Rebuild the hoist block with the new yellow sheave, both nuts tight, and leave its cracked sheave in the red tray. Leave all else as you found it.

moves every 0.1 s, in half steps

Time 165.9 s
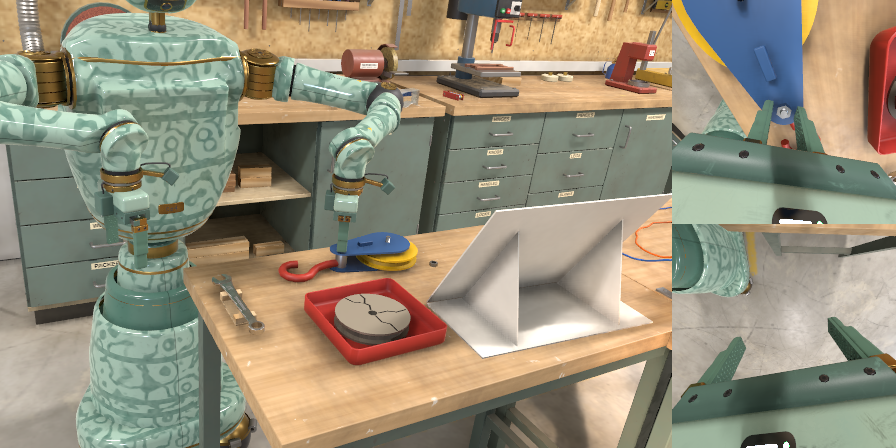C523 R414628498500600500566500425110e345561480 L514639547500600500493500400029e535573616

hold
hold
hold
L500500500498526499500
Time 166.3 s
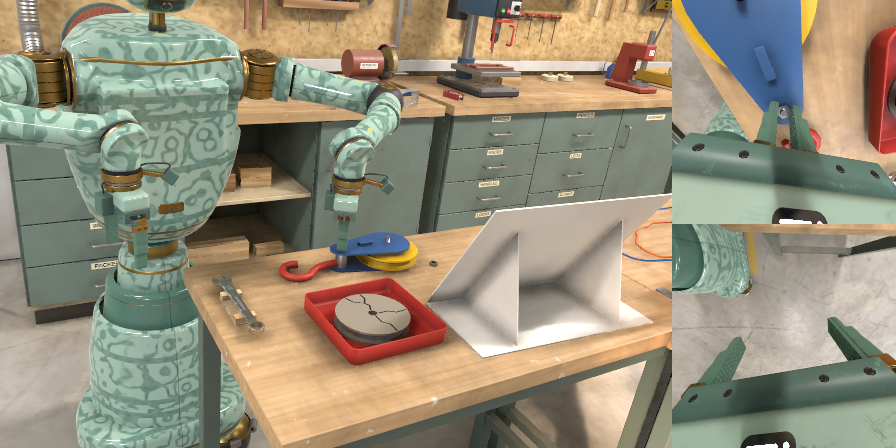C523 R414628499500600500566500425110e345561480 L514639547500600500491500400016e535573616

L500500500498572499500
L500500500500606500500
L500500500500618500500
L500500500500620500500
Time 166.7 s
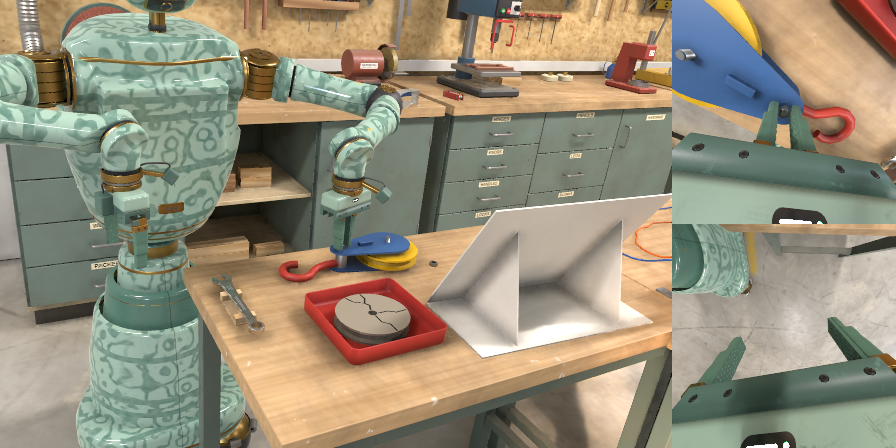C523 R414628499500600500566500425110e345561480 L514639547500600500425500434016e535575617

L500500500500618500500
L498500499500618500500
L498498499500620500500
L498498499500620500500
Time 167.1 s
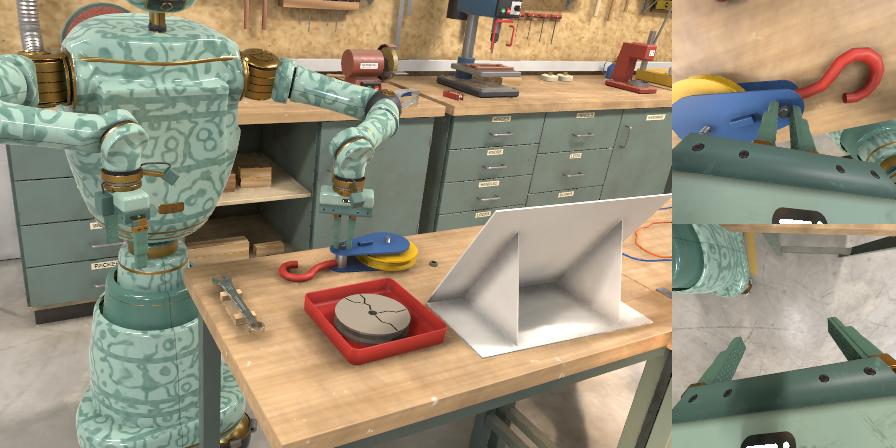C523 R414628499500600500566500425110e345561480 L514639547500600500401500515016e535578617

L498498499500620500500
L498498499500618500500
L498498499500618500500
L498498499500620500500
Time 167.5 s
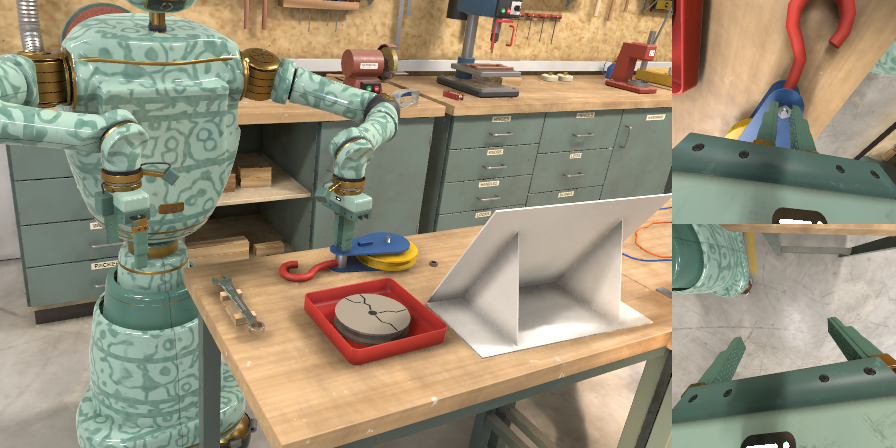C523 R414628498500600500566500425110e345561480 L515639547500600500447500585016e534580617

L498498499500620500500
L498498499500620500500
L498498499500620500500
L498498499500620500500
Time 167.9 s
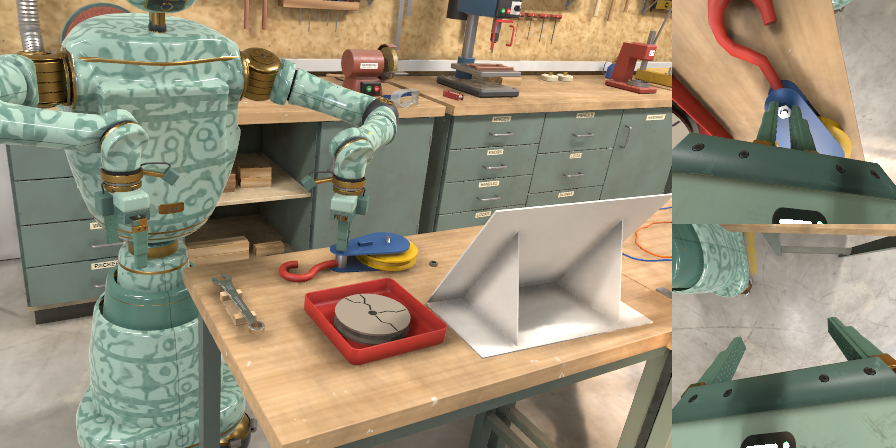C523 R414628498500600500566500425110e345561480 L514640547500600500532500595016e534583618

L498498499500618500500
L498498499500618500500
L498498499500620500500
L500498500500620500500
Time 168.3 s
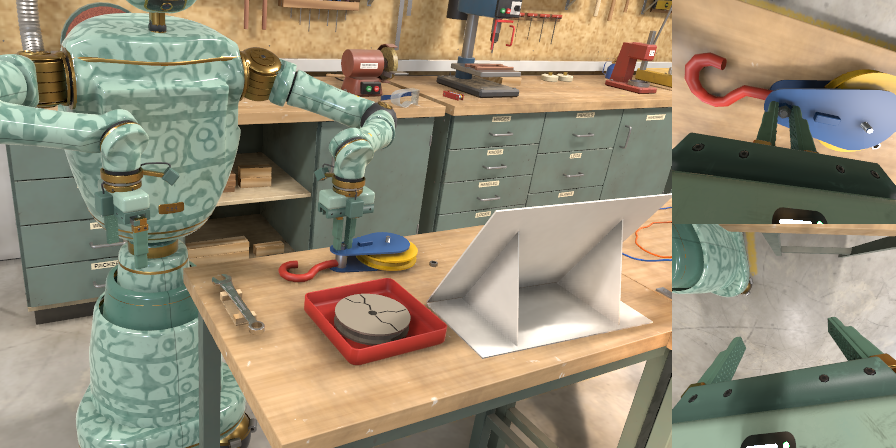C523 R414628499500600500566500425110e345561480 L514640547500600500593500537016e533586618

L499498502500620500500
L500498500500618500500
L500498500500618500500
L500498500500594500500
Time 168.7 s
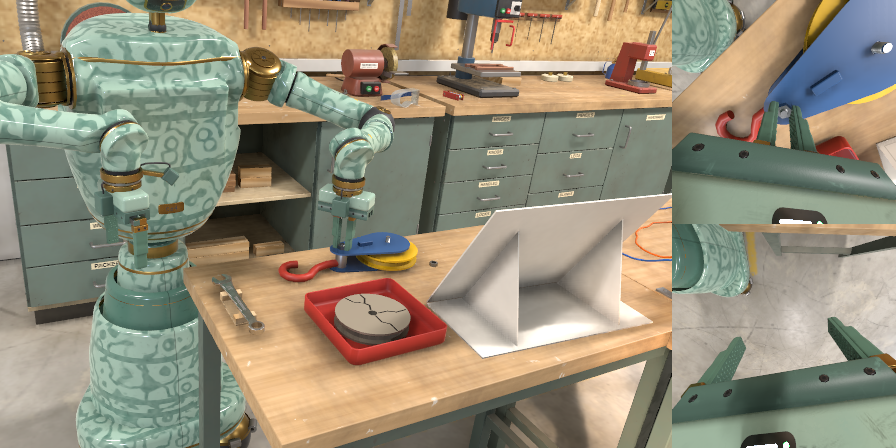C523 R414628499500600500566500425110e345561480 L514640547500600500589500454016e532588618

L500498500500548500500
hold
hold
L500498500500500500513
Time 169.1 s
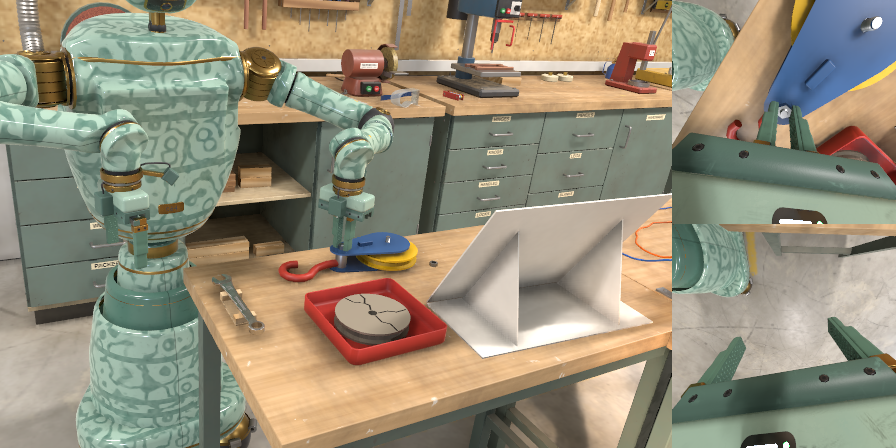C523 R414628498500600500566500425110e345561480 L514640547500600500583500444016e532589618

hold
hold
hold
L499500502500492500500
L499500502500450500500
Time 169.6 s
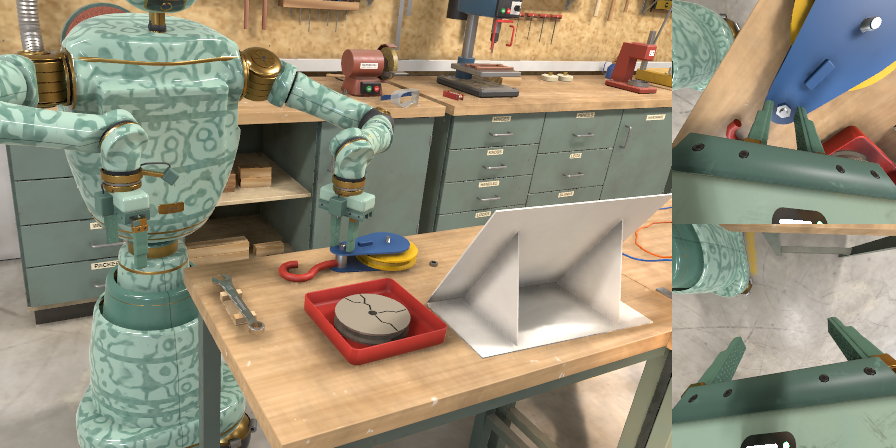C523 R414628498500600500566500425110e345561480 L514640547500600500584500445029e532589618

L499498502500406500500
L500498500500386500500
L500498500500382500500
L499500502500380500500
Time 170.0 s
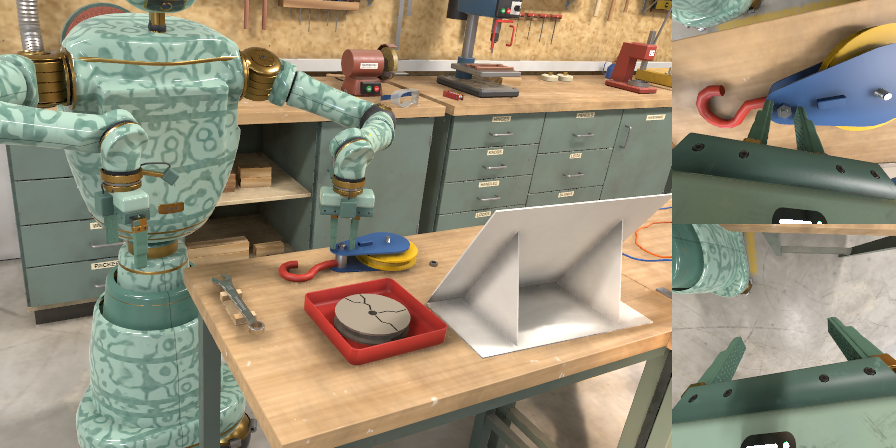C523 R414628498500600500566500425110e345561480 L514640547500600500598500518029e533586618

L499500502500380500500
L500498500500380500500
L500498500500380500500
L499498502500382500500
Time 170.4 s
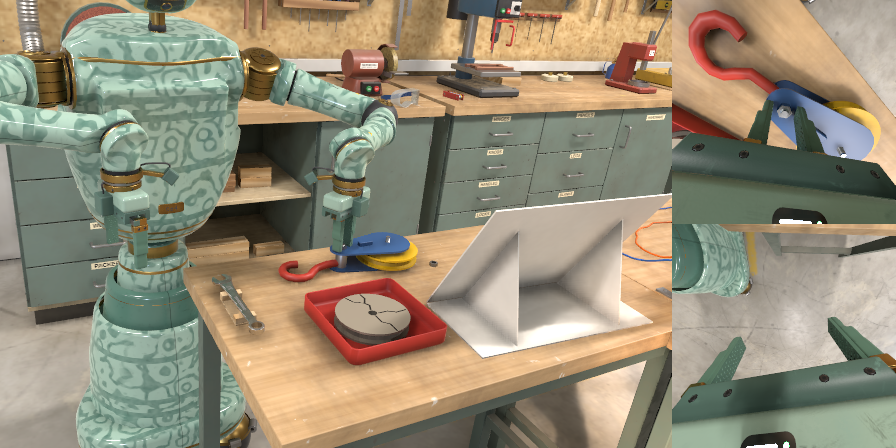C523 R414628498500600500566500425110e345561480 L514640547500600500549500587029e533583618

L497500501500382500500
L498500499500380500500
L500500500500380500500
L499498502500380500500
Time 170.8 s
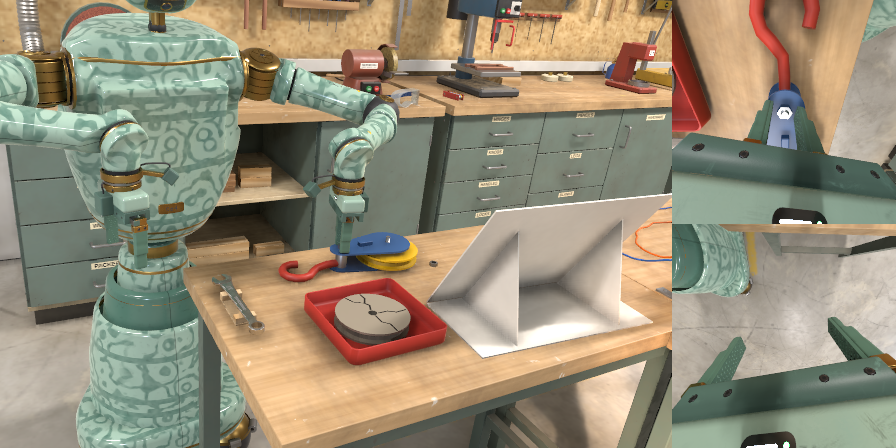C523 R414628498500600500566500425110e345561480 L514640547500600500465500594029e534581617

L499498502500382500500
L499498502499382502500
L500498500499380502500
L500500500502380501500
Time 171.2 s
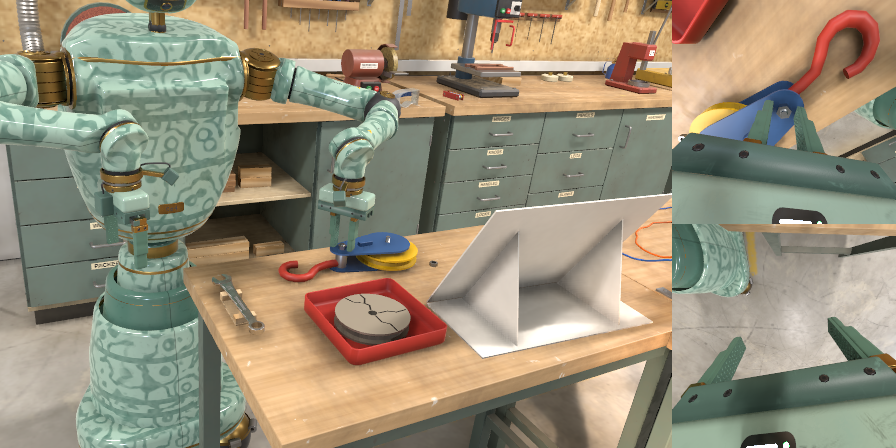C523 R414628498500600500566500425110e345561480 L514640547500600499406500534029e534579617

L499500502502380501500
L499498502500382500500
L499498502500382500500
L498498499500380500500
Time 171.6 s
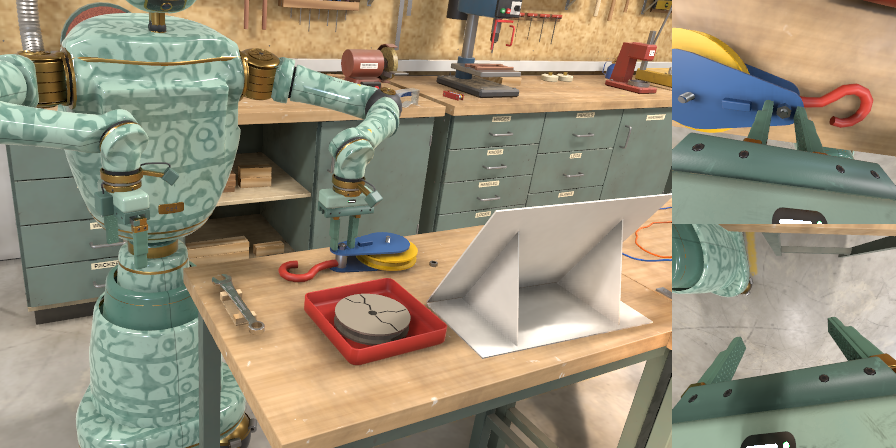C523 R414628499500600500566500425110e345561480 L514640547500600500413500450029e535576617

L498500499500380500500
L500500500500380500500
L499498502500388500500
L499498502500430500500
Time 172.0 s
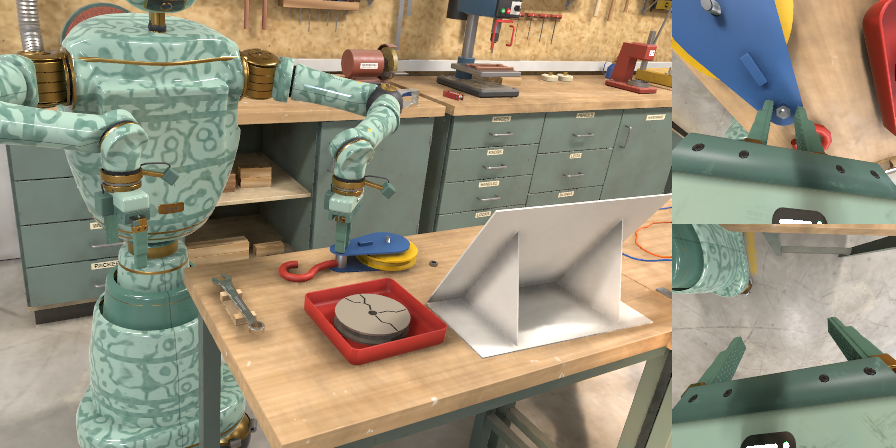C523 R414628498500600500566500425110e345561480 L514640547500600500482500402029e535574616

L499498502500474500500
L500500500
hold
L498500499500500500471
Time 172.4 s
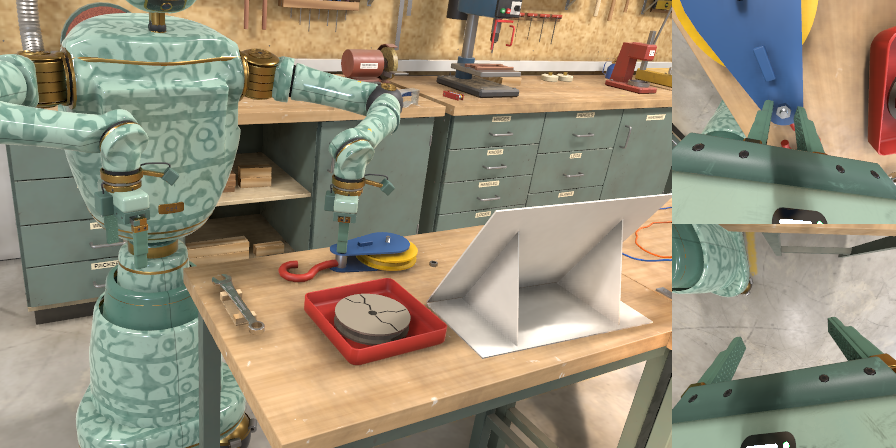C523 R414628498500600500566500425110e345561480 L514640547500600500493500400029e535574616

hold
L499498502
hold
L500498500500510500500
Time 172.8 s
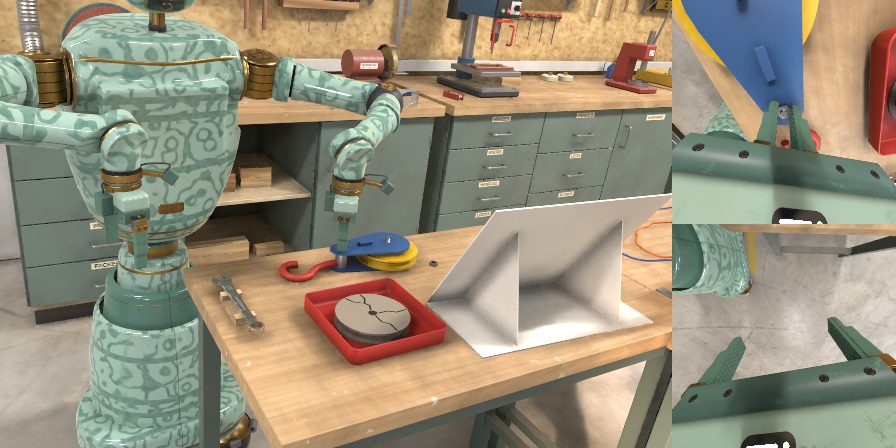C523 R414628498500600500566500425110e345561480 L514640547500600500493500400016e535574616

L500498500499550502500
L500498500497594501500
L500498500498616499500
L500498500498622499500
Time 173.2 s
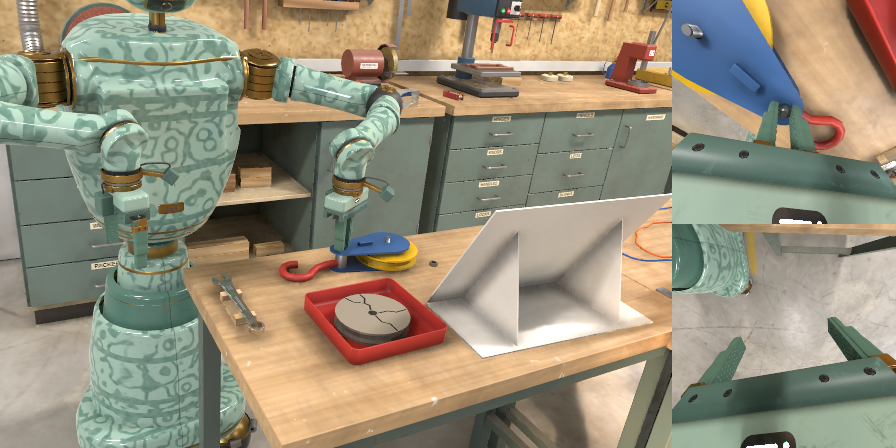C523 R414628498500600500566500425110e345561480 L514640547500600500450500414016e535576617

L500498500500622500500
L500498500500622500500
L500498500500622500500
L498498499500622500500
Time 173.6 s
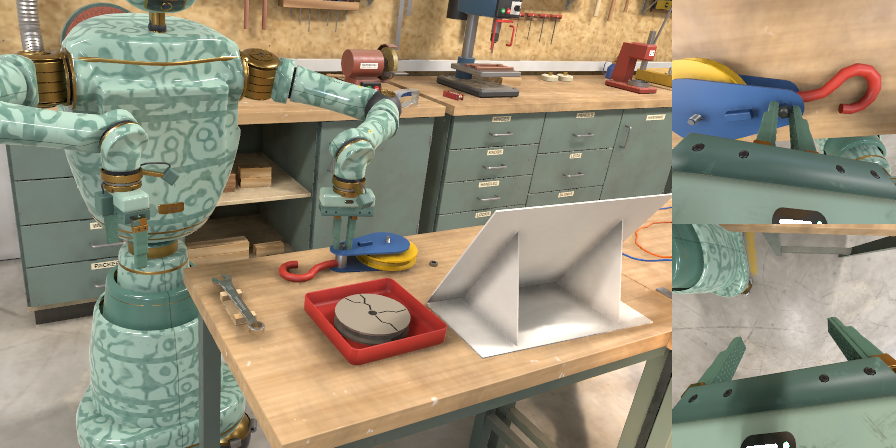C523 R414628498500600500566500425110e345561480 L514640547500600500400500496016e534578617

L498498499498622499500e499504502
L498498499498620499500
L498498499500620500500
L498498499500622500500
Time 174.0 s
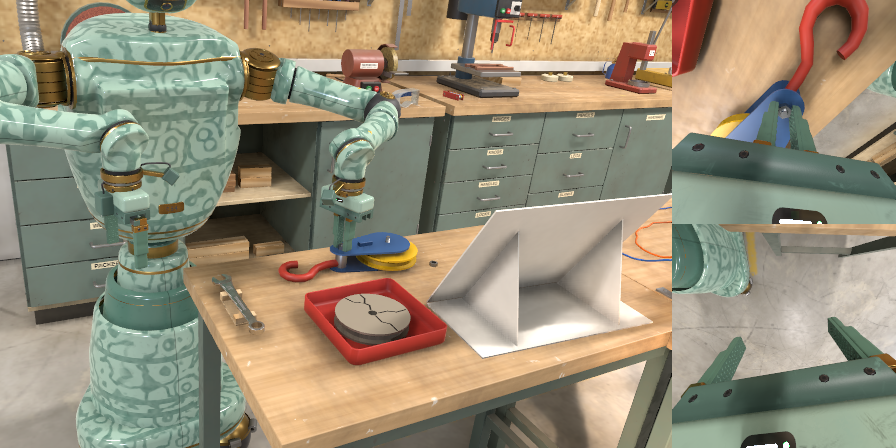C523 R414628498500600500566500425110e345561480 L515640547500600500433500575016e534580617

L498498499500622500500
L498498499500622500500
L498498499500622500500
L498498499500622500500
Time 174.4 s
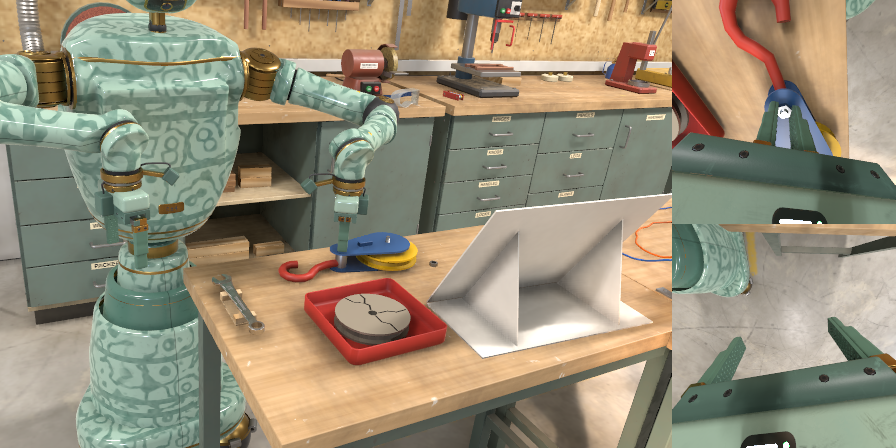C523 R414628498500600500566500425110e345561480 L515640547500600500516500599016e534582617

L497498501500622500500
L497498501500622500500
L497498501500622500500
L499498502500614500500
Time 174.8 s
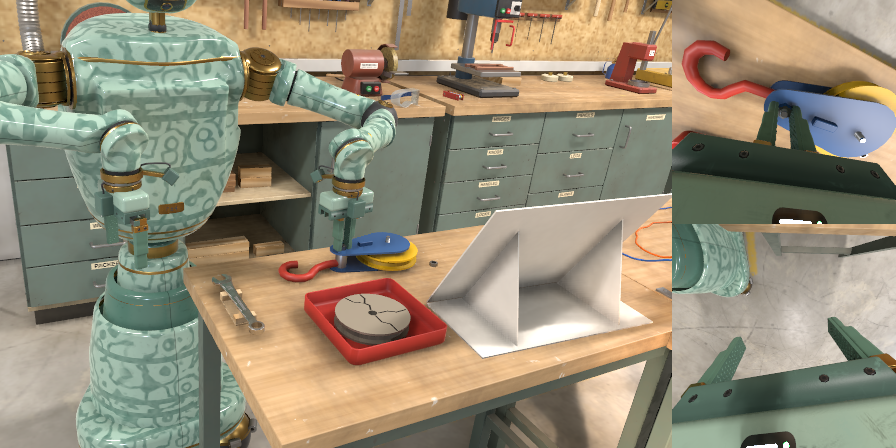C523 R414628498500600500566500425110e345561480 L514640547500600500587500550016e533585618

L499498502500574500500
L499498502500530500500
hold
hold
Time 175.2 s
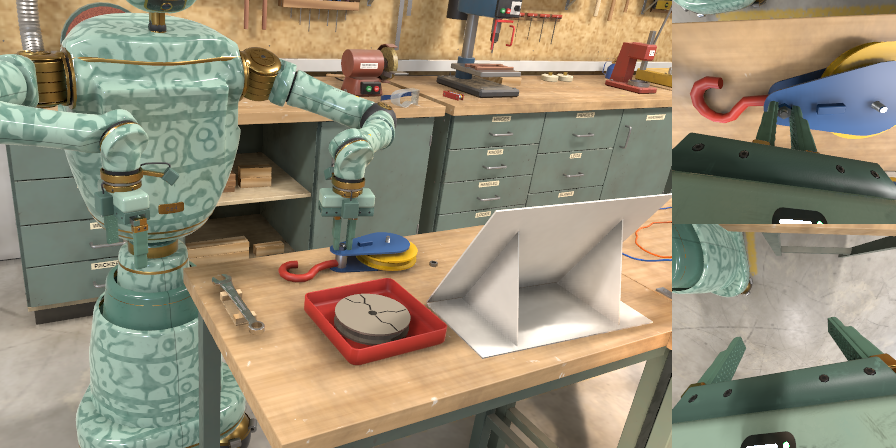C523 R414628498500600500566500425110e345561480 L514640547500600500598500520017e533586618

L500498500500502500512
hold
hold
hold
L502494501500498500500
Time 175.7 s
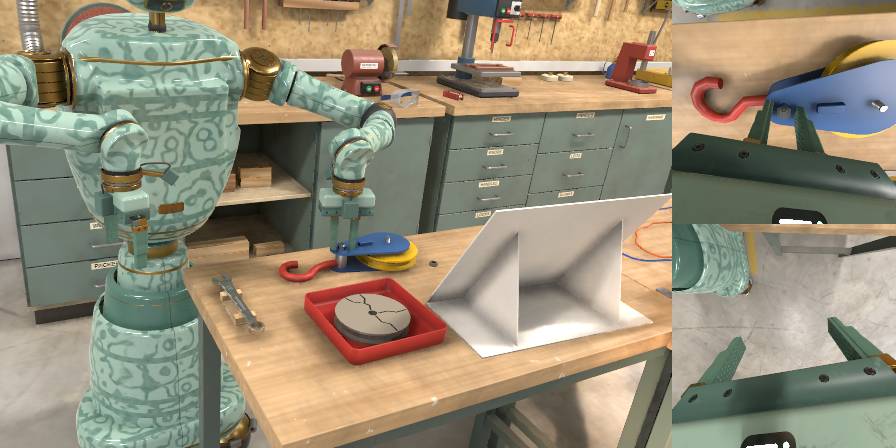C523 R414628498500600500566500425110e345561480 L514640547500600500598500519029e533586618

L511470504500482500500
L528450506500462500500
L550458511500438500500
L568480513500418500500
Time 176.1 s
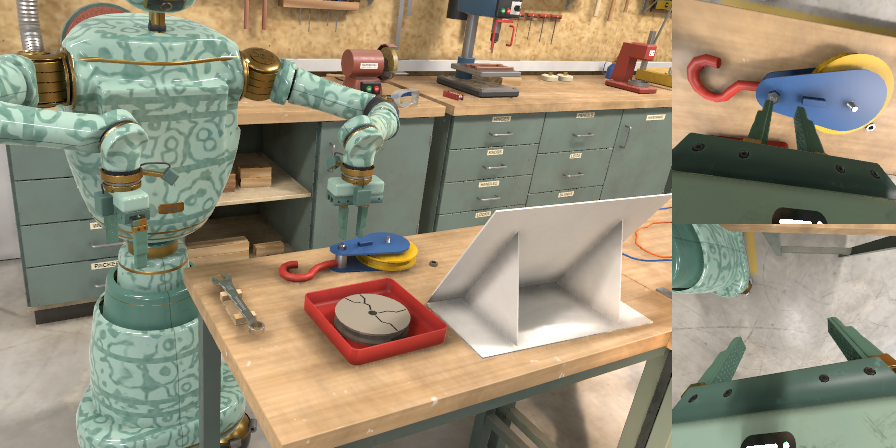C523 R414628498500600500566500425110e345561480 L520632548500600500590500544029e534581620

L575496516500410500500
L579500518500408500500
L580502516500408500500
L580502516500408500500
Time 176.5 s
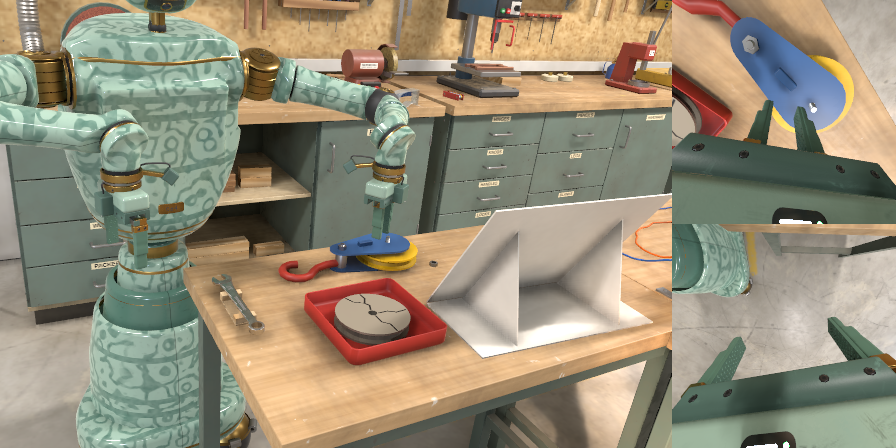C523 R414628499500600500566500425110e345561480 L537632551499600500543500590029e535578624

L580502516501408498500
L580502516501408498500
L578504515501410498500
L577504517501410498500
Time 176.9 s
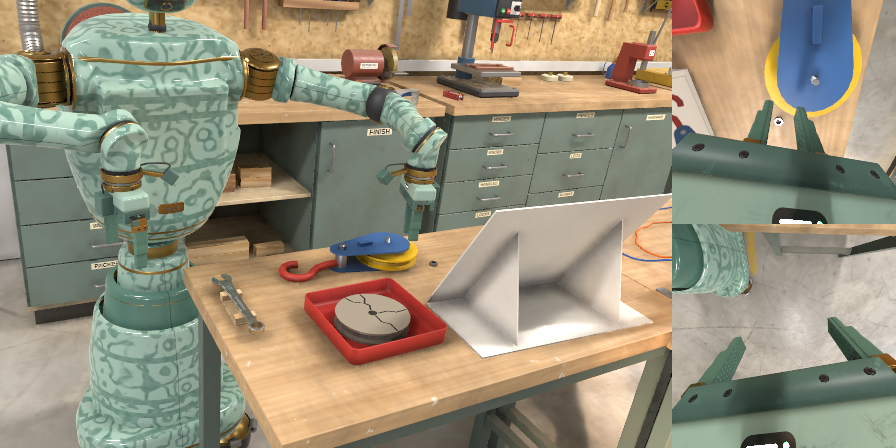C523 R414628498500600500566500425110e345561480 L554633554499600500477500597029e535576625

L579504518499408497500
L575502516499414497500
L546500509500446500500
hold
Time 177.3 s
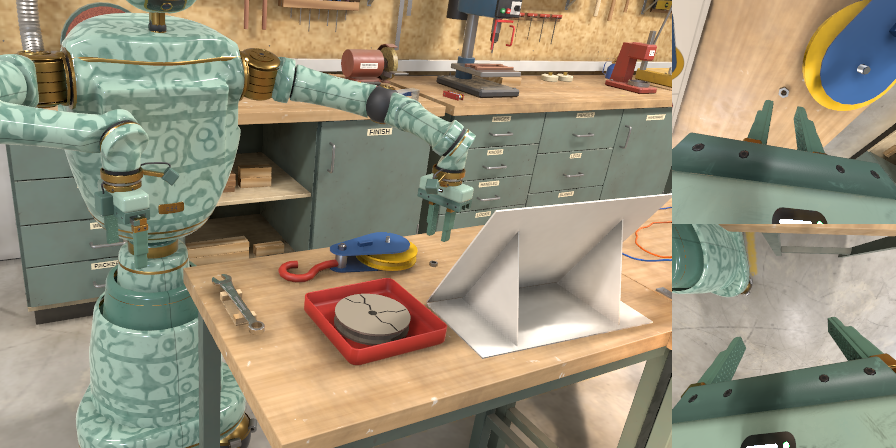C523 R414628499500600500566500425110e345561480 L568634558499600500428499569029e535576622

L500498500
hold
L500504500499500497500
L498532499
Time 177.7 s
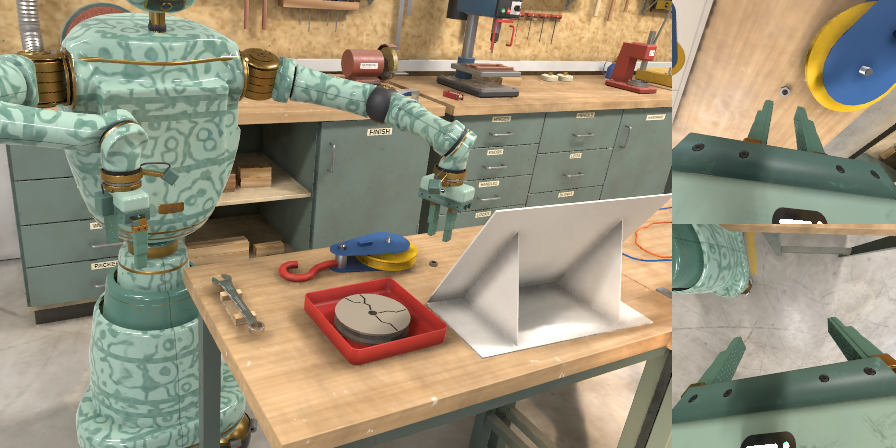C523 R414628498500600500566500425110e345561480 L568634557500600500427500568029e535576623

L497558501
L497566501500498500500
L499556502
L497544501500500500500
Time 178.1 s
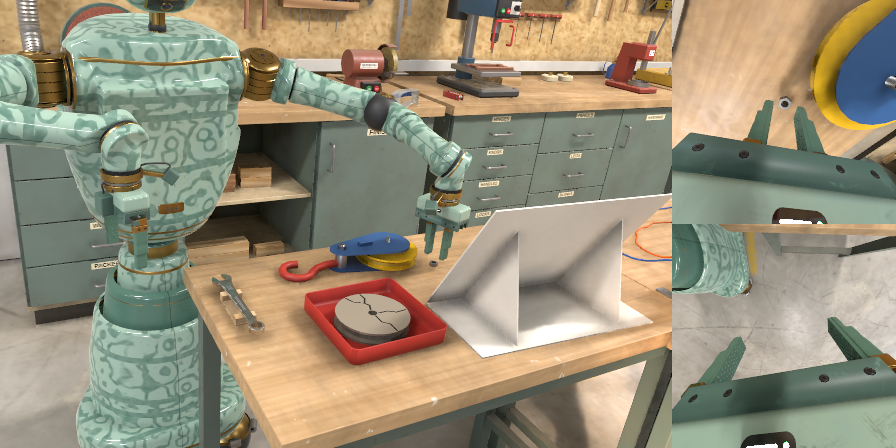C523 R414628498500600500566500425110e345561480 L568647557500600500426500568029e534581621

L497534501
L499520502
hold
hold
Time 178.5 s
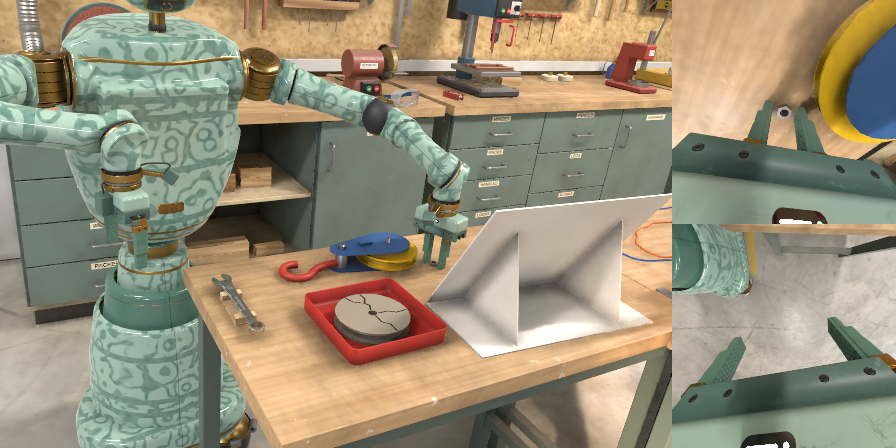C523 R414628498500600500566500425110e345561480 L568652558500600500427500568029e534583621

L500498500500500500471
hold
hold
hold
L499494502500498500500
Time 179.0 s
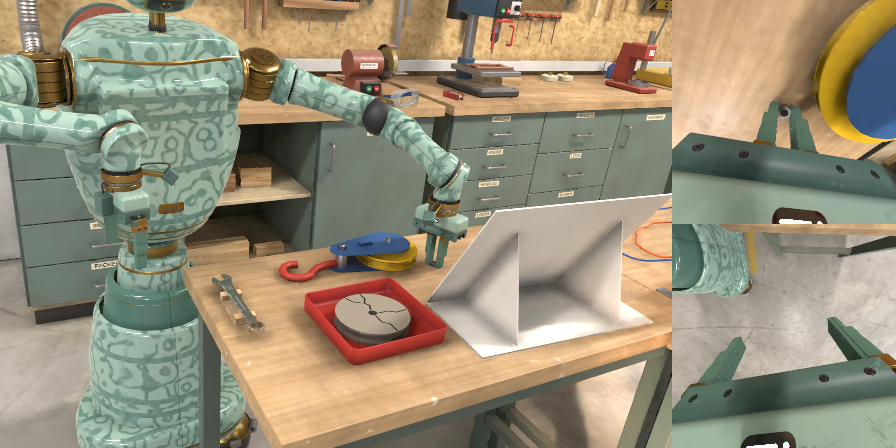C523 R414628498500600500566500425110e345561480 L568651557500600500427500568016e534583621

L497472501500484500500
L493448502500462500500
L489440502500432500500e507464516
L484446502500406500500
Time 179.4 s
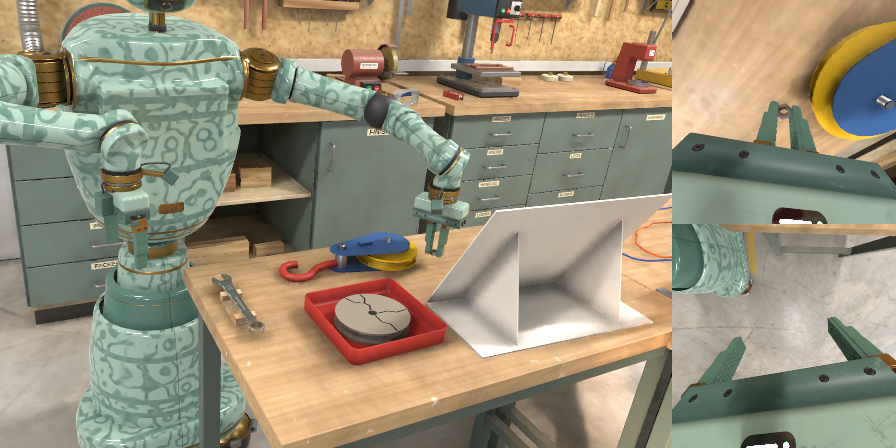C523 R414628499500600500566500425110e345561480 L567643558500600500411500545016e535578623

L481454505500394500500
L474460505499390502500
L470468506499390502500
L466476506499390502500
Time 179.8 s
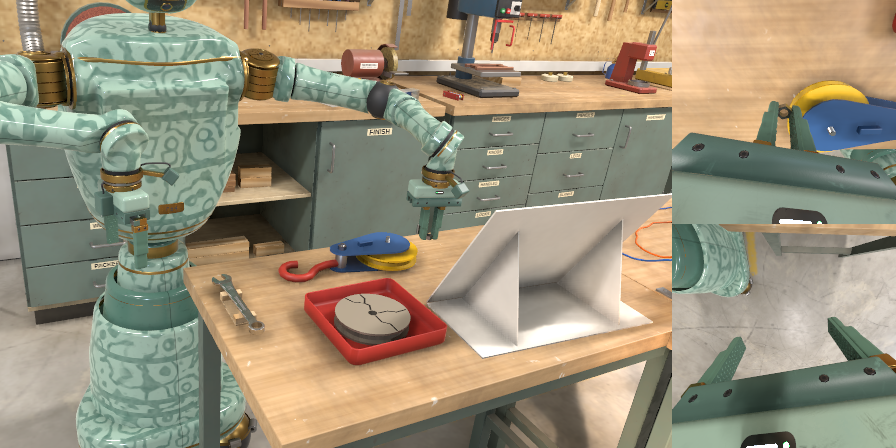C523 R414628499500600500566500425110e345561480 L562634558500600500405500469016e535573627

L458486508499390502500
L454492508500390500500
L450498508502388501500
L448502508499388502500
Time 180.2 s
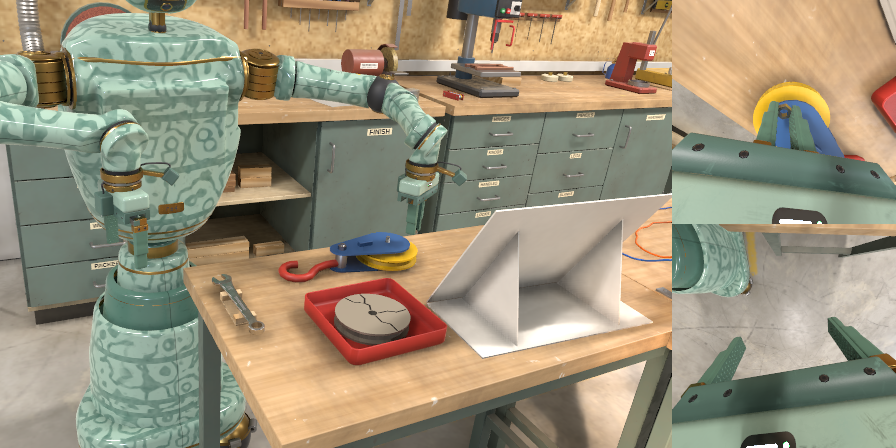C523 R414628499500600500566500425110e345561480 L552633560501600500457501410016e535571631

L447504509499390502500
L451504509499398502500
L470502506499434502500e500490506
L487500501
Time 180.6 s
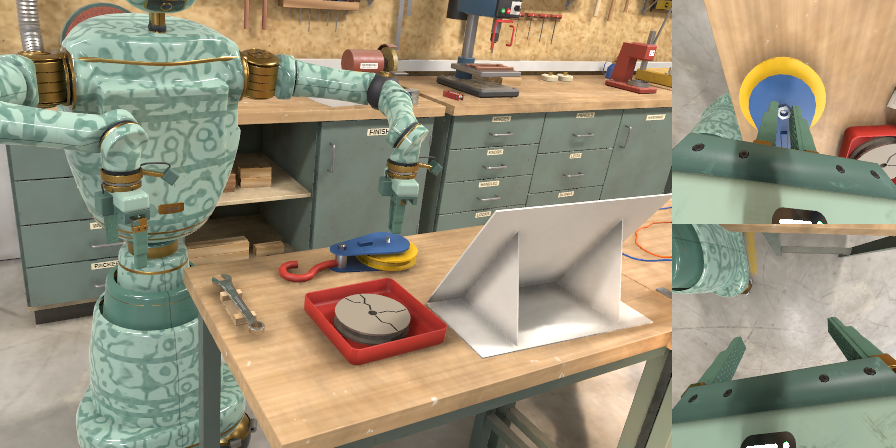C523 R414628499500600500566500425110e345561480 L543634562500600500523500403016e535570634

L497498501500496500500
hold
hold
L488506498
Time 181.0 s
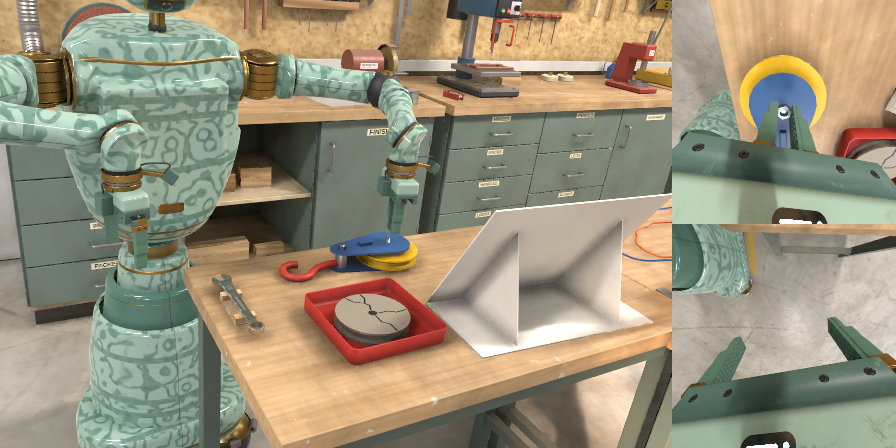C523 R414628498500600500566500425110e345561480 L543633562500600500525500403016e535569634

L481512495
L484512496
L494508498
L499508502
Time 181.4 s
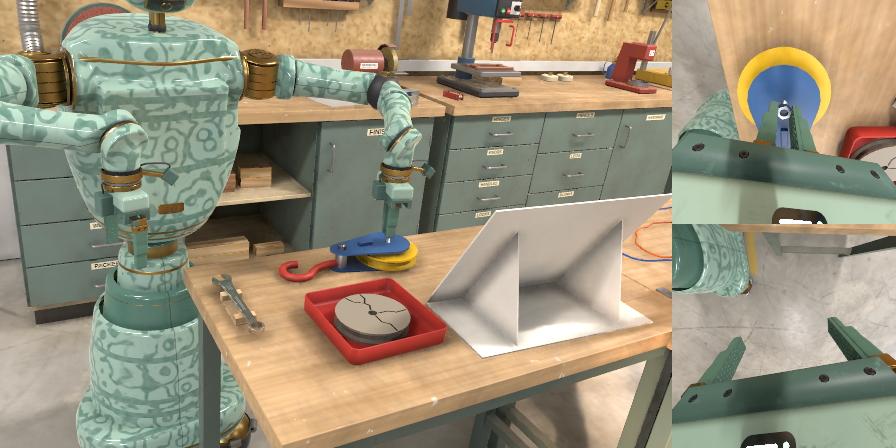C523 R414628498500600500566500425110e345561480 L540636561500600500525500403016e535570633

L499508502
L499508502
L500508500
L500510500
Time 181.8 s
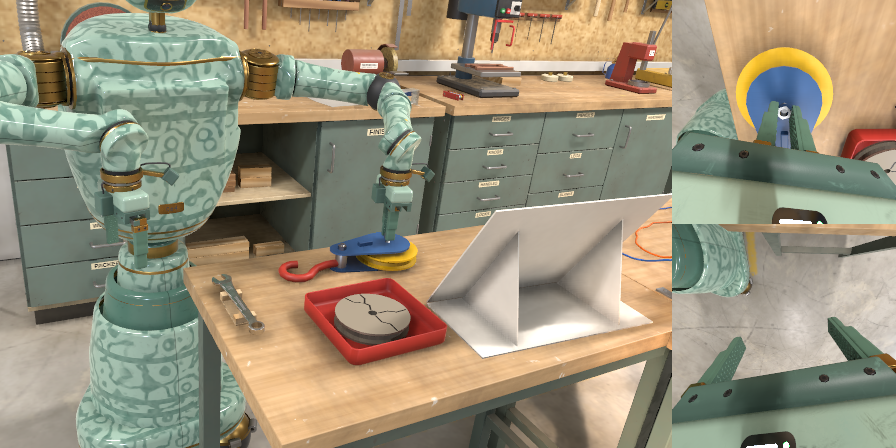C523 R414628498500600500566500425110e345561480 L540638561500600500524500403016e535571633

L500508500
L499504502
hold
hold
L499504502500548500500
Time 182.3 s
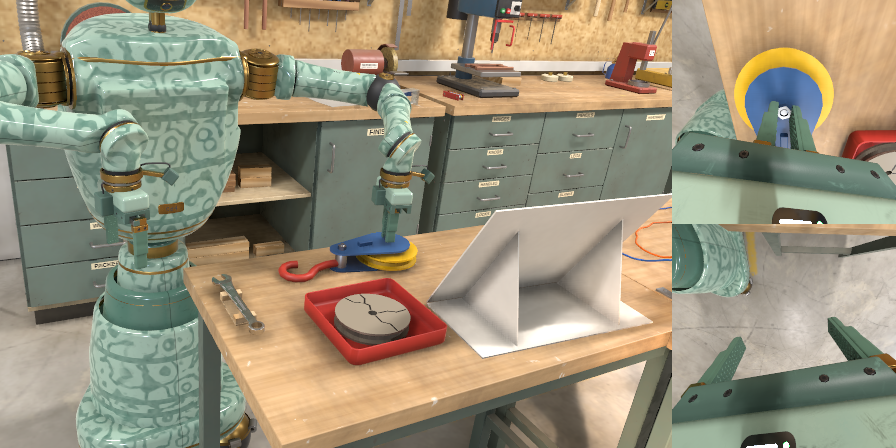C523 R414628498500600500566500425110e345561480 L541639561500600500524500403016e535571633

L499504502500594500500
L499504502500616500500
L499504502500618500500
L499504502500618500500
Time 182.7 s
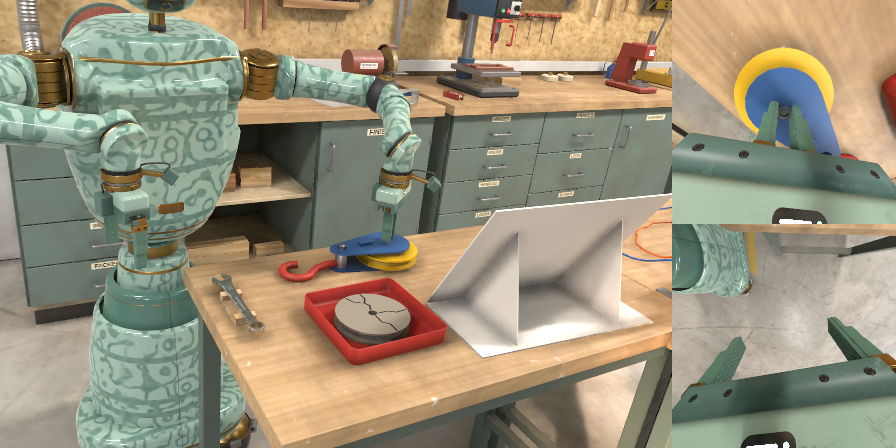C523 R414628499500600500566500425110e345561480 L541639561500600499451500413016e535572633

L500504500500618500500
L500502500500618500500
L500502500500618500500
L499502502500620500500
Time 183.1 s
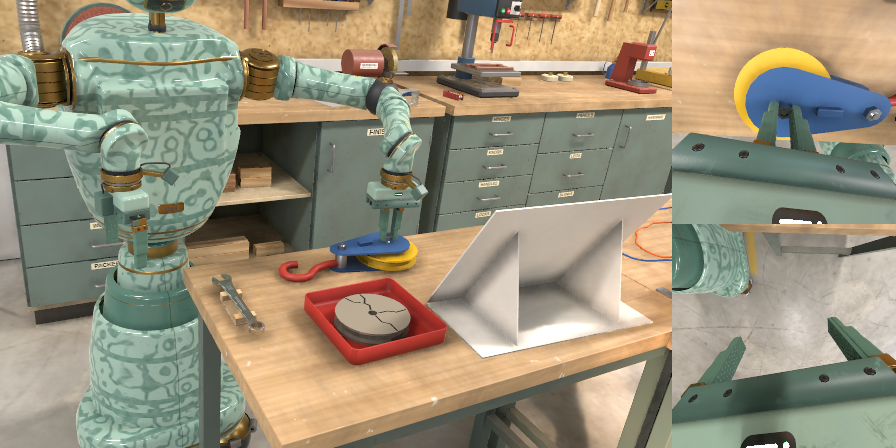C523 R414628499500600500566500425110e345561480 L541639561500600500402500479016e534574633

L499502502500620500500e500500500
L500502500501618498500
L500502500501618498500
L500502500500618500500
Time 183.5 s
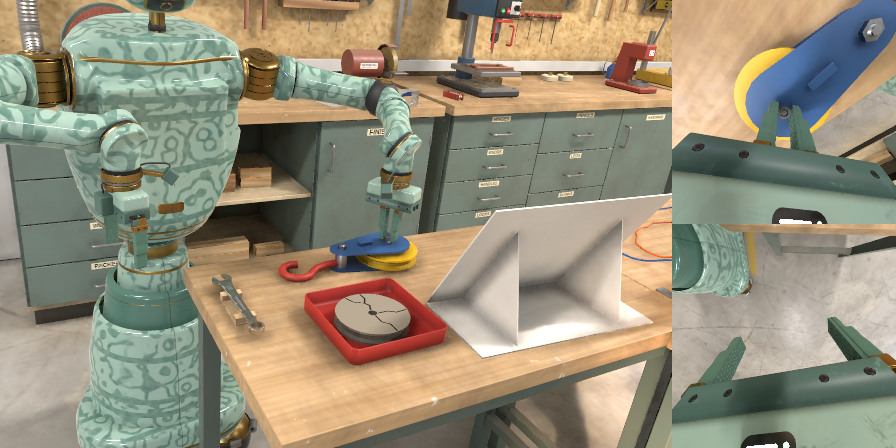C523 R414628499500600500566500425110e345561480 L541639561500600500420500561016e534574633

L499502502500620500500
L499502502500620500500
L500502500500618500500
L498502499500618500500
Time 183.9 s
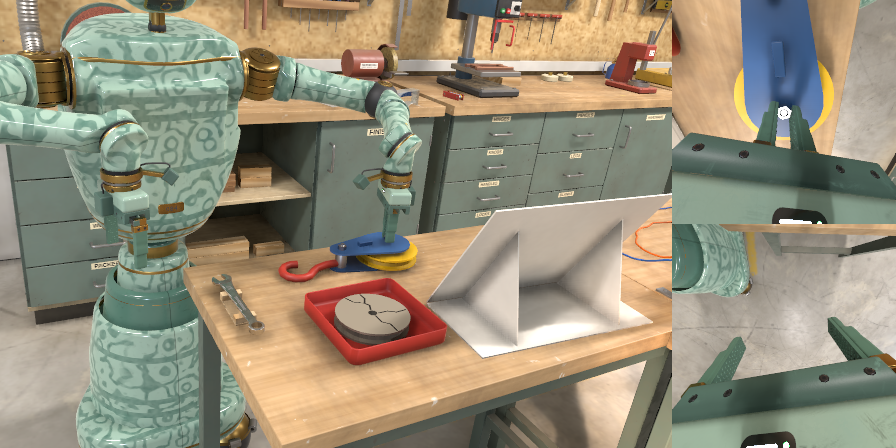C523 R414628498500600500566500425110e345561480 L541639561500600500494500600016e534576633

L500502500500618500500
L499502502500620500500
L499502502500620500500
L499502502500618500500e500500500
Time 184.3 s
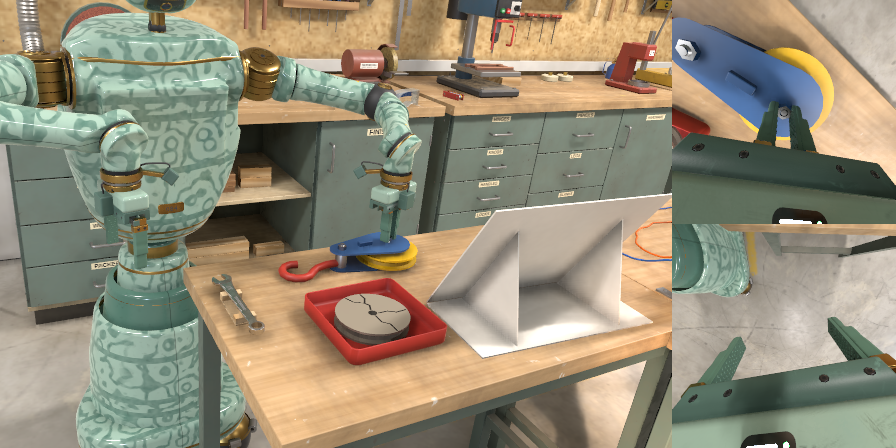C523 R414628498500600500566500425110e345561480 L540639561500600500572500570016e534577633

L499502502500618500500
L499502502500618500500
L499502502500610500500
L499502502500572500500
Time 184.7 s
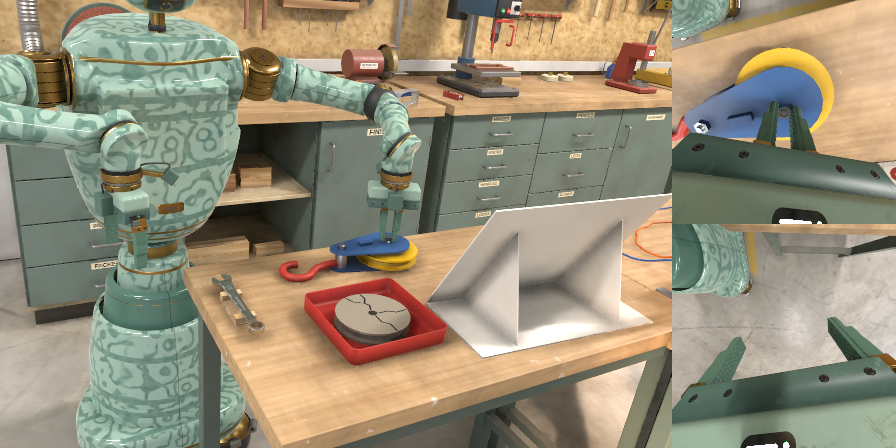C523 R414628498500600500566500425110e345561480 L540639561500600500600500493016e534578634

hold
hold
hold
L499502502500500500513
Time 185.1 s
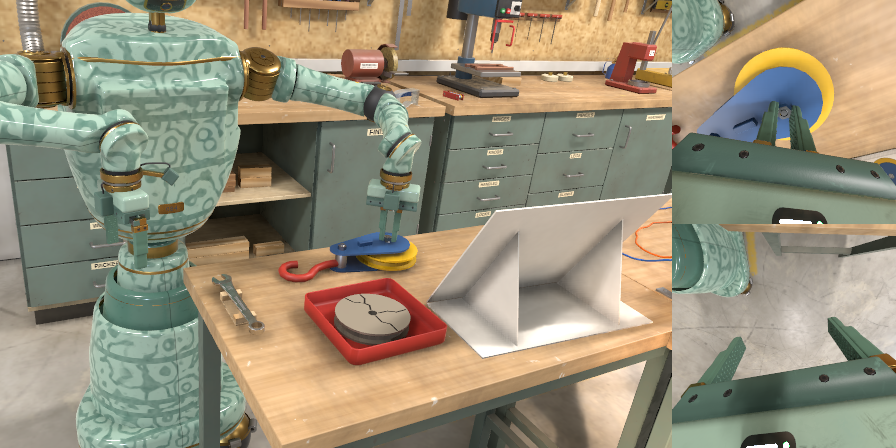C523 R414628498500600500566500425110e345561480 L540639561500600500598500481016e534578634

hold
hold
hold
L500496500500474500500
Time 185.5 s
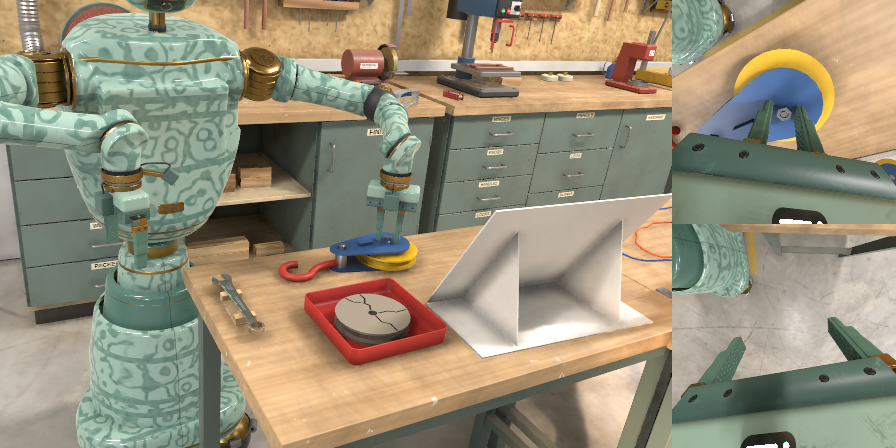C523 R414628498500600500566500425110e345561480 L540640561500600500599500483029e534578634

L500494500500428500500
L500494500500394500500
L500498500500382500500
L497500501500380500500
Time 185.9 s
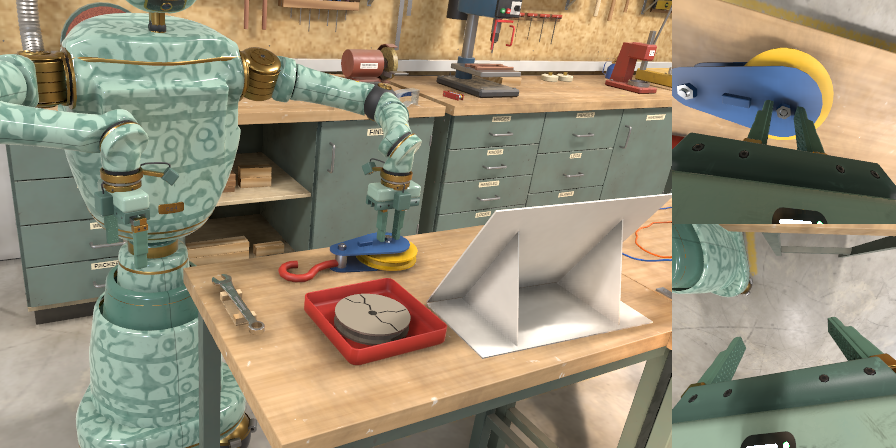C523 R414628498500600500566500425110e345561480 L541639561500600500584500555029e534577634

L498498499500380500500
L500498500500380500500
L499500502500380500500
L499500502500380500500e502488501
